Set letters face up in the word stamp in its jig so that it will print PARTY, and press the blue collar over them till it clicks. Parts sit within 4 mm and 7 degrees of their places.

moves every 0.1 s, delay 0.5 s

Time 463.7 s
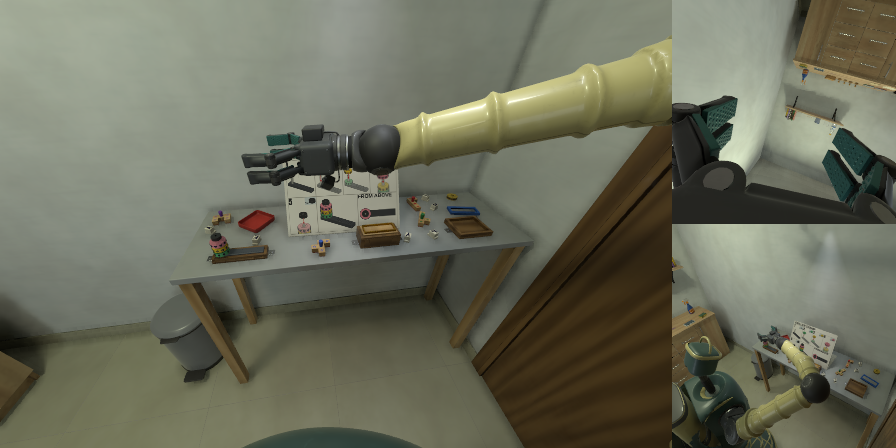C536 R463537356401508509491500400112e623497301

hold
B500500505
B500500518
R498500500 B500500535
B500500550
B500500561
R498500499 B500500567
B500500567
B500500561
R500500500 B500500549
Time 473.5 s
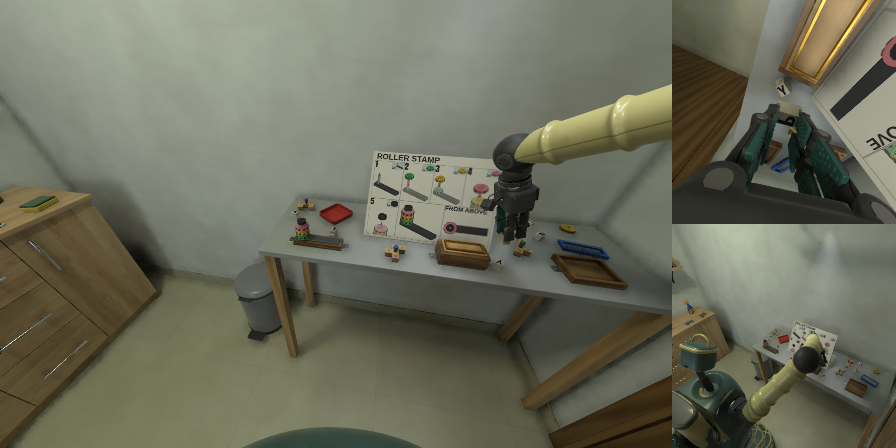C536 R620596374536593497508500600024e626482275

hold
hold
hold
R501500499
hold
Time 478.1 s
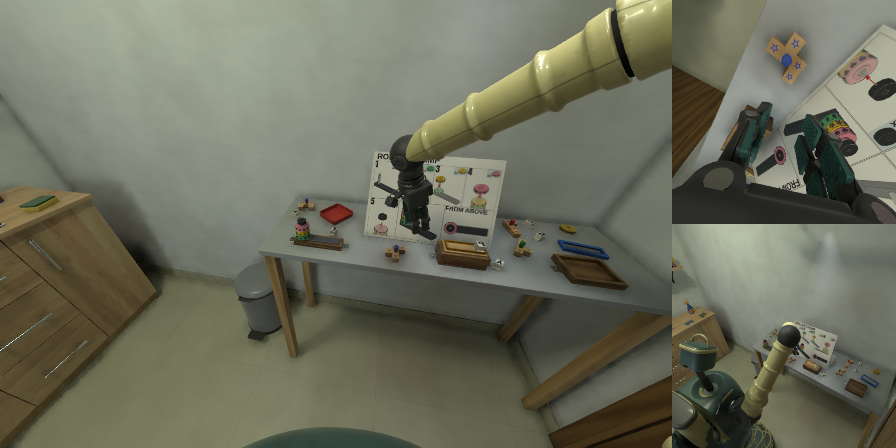C536 R556599390531594513483492598045e594478299

R451502523501489499503e471512522
R452502526500489499500e472515523
R454503528499489499500e471517524
R455502529499490498500e470519524
R454502530500490498500e469521524
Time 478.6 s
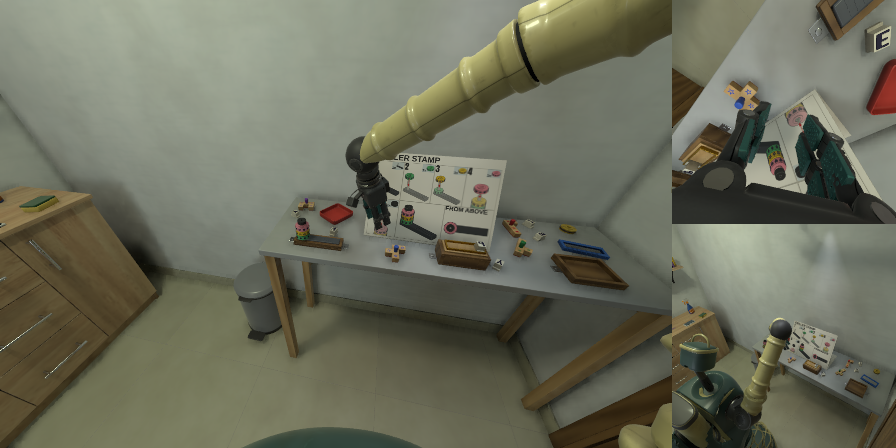C536 R529600400529593522463489592045e577481310

R455502531499489498500e469523523
R455502531499489498500e469525522
R455502531499490498500
R455503531499490498500
R455502531500490498500
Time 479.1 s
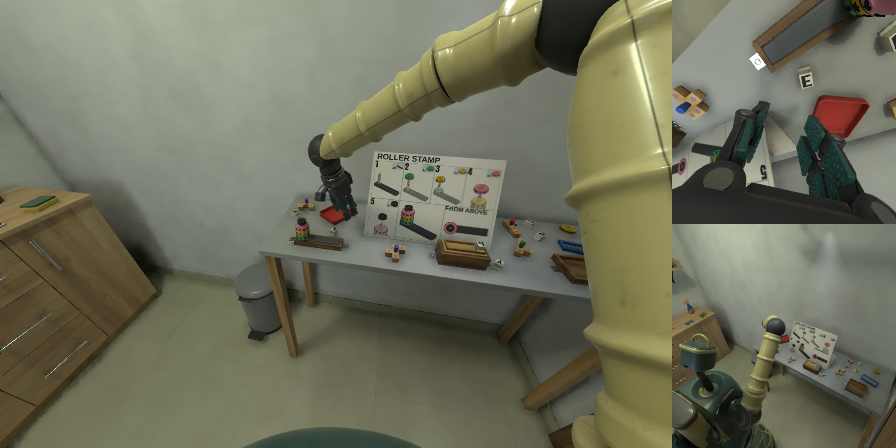C536 R504601415527593526446492584048e561491323

R455502531500489498500
R456503530500489498500e465535517
R460509528500491498500
R467520524500493499500
R477526516500494499500
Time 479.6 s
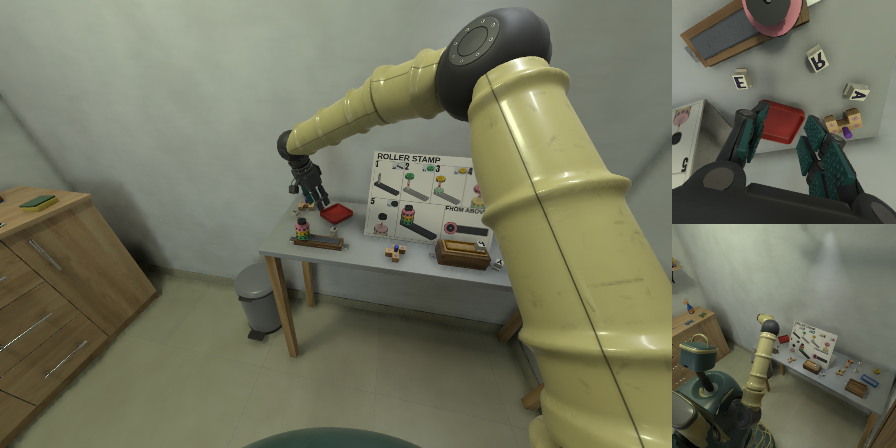C536 R480602431526593528431498572048e542506334

R489526509
R497519503
R499509500
R499502500
hold
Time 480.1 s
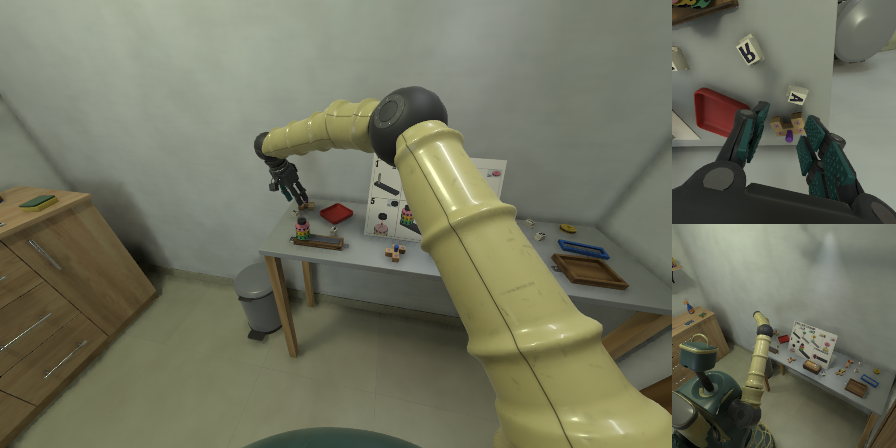C536 R460609444524593529421502561048e525525342

hold
R502500500
R501500499500500500496
R501503499
R501508498501499500496
